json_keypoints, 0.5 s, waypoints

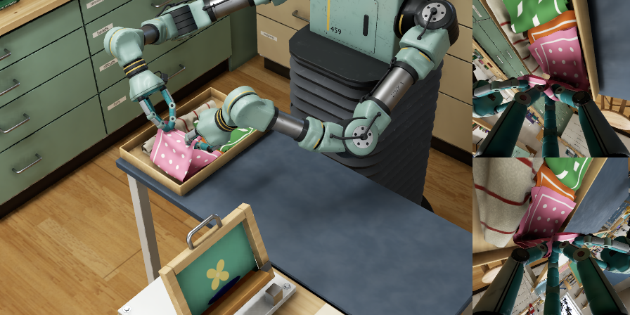R 592 -217 106, 11 68 -73, 11 72 69, 0, tips 0 -9 149, 8 5 148, -3 6 148. L 590 -118 106, 11 -68 -73, -11 72 -69, 0, tips 0 8 149, 6 -5 149, -5 -5 149. Base. Camera 1540 979 1324, -53 -53 -66, -68 74 -5
{"right": {"points": [578.8, -298.6, 192.8, 590.6, -224.3, 98.8, 592.8, -210.0, 112.5], "thumb": [0.0, -8.5, 148.6], "index": [7.6, 4.7, 147.9], "middle": [-2.6, 5.8, 147.6]}, "left": {"points": [577.4, -37.1, 192.9, 589.0, -111.2, 98.7, 591.1, -125.6, 112.4], "thumb": [0.0, 7.9, 148.7], "index": [5.8, -5.0, 148.5], "middle": [-4.7, -5.3, 148.8]}, "base": [0.0, 0.0, 0.000]}

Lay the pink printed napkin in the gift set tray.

{"right": {"points": [548.4, -289.5, 175.7, 564.6, -233.3, 69.0, 564.2, -201.5, 93.2], "thumb": [0.0, 13.7, 136.0], "index": [-16.2, -9.8, 130.3], "middle": [18.4, -10.9, 130.1]}, "left": {"points": [546.9, -45.3, 174.9, 562.9, -100.6, 67.5, 562.3, -134.4, 93.2], "thumb": [0.0, -14.3, 135.7], "index": [-17.9, 10.5, 130.5], "middle": [20.0, 11.6, 129.5]}}
